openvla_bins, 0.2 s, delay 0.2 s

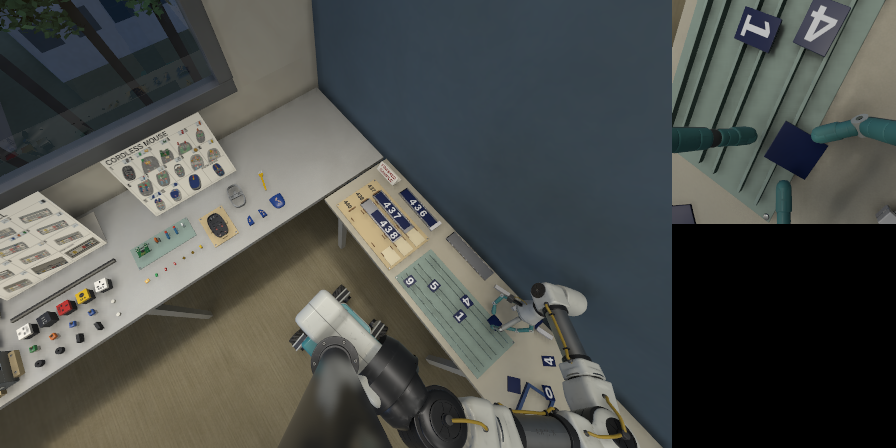R 619 389 1056, -29 53 79, 81 -31 50, 57, tips 0 -34 178, 30 17 178, -30 17 178. Base. Camera 1144, -1 -36 -93

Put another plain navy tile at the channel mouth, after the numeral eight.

126 133 135 130 128 128 82 128 128 128 128 128 128 128 128 128 128 128 128
